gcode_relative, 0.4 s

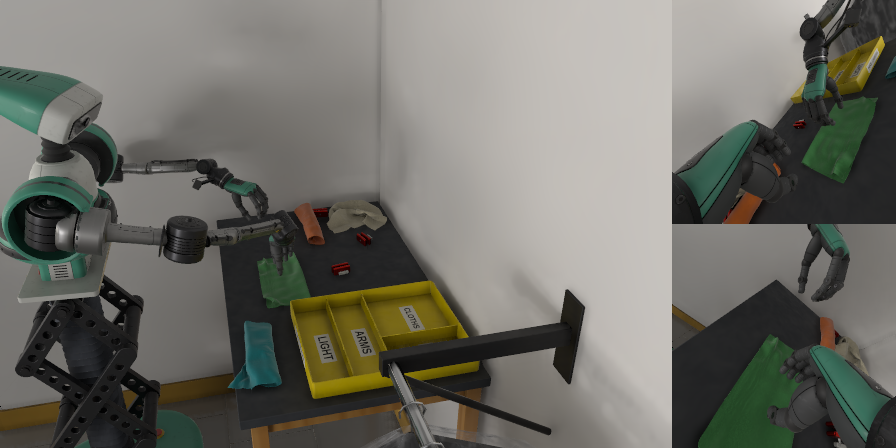R 537 90 65, 0 2 -100, -2 100 2, 50, tips 15 14 124, 21 79 125, 4 79 125, -12 80 122, -28 82 109. L 487 280 144, 31 -20 -93, -77 52 -37, 28, tips 15 -25 124, 21 -68 126, 4 -68 126, -12 -69 122, -27 -71 109. Base. Camera 419 -1562 1069, 16 87 -47, 98 -19 -3

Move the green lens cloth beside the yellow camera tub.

T1 G91 G1 X4.9 Y3.7 Z-23.4 A-0.4 B-0.3 C0.5 S49.8
T2 G91 G1 X0.0 Y0.0 Z0.0 A0.0 B0.0 C0.0 S28.6
